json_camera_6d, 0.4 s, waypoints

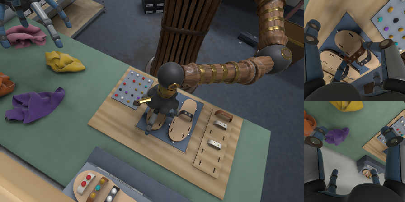R -402 -248 520, -8 65 75, 81 49 -33, 195, tips 0 -110 179, 109 0 179, 0 109 179, -109 0 179. L 36 41 692, -7 41 91, -89 -45 13, 77, tips 0 49 179, 126 0 171, 0 -47 179, -126 0 172. Camera 743, 6 -42 -91
{"right": {"position": [-0.402, -0.248, 0.520], "rotation": [0.580, -0.584, 0.568, 0.810, 0.485, -0.329], "gripper": 0.195, "thumb": [0.000, -0.110, 0.179], "index": [0.109, 0.000, 0.179], "middle": [0.000, 0.109, 0.179], "ring": [-0.109, 0.000, 0.179]}, "left": {"position": [0.036, 0.041, 0.692], "rotation": [-0.460, 0.794, -0.397, -0.885, -0.446, 0.133], "gripper": 0.077, "thumb": [0.000, 0.049, 0.179], "index": [0.126, 0.000, 0.171], "middle": [0.000, -0.047, 0.179], "ring": [-0.126, 0.000, 0.172]}}

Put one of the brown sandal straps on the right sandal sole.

{"right": {"position": [-0.403, -0.248, 0.520], "rotation": [0.573, -0.593, 0.565, 0.816, 0.477, -0.327], "gripper": 0.195, "thumb": [0.000, -0.110, 0.179], "index": [0.109, 0.000, 0.179], "middle": [0.000, 0.109, 0.179], "ring": [-0.109, 0.000, 0.179]}, "left": {"position": [0.036, 0.046, 0.702], "rotation": [-0.459, 0.796, -0.395, -0.886, -0.440, 0.144], "gripper": 0.063, "thumb": [0.000, 0.045, 0.178], "index": [0.126, 0.000, 0.171], "middle": [0.000, -0.042, 0.177], "ring": [-0.126, 0.000, 0.172]}}
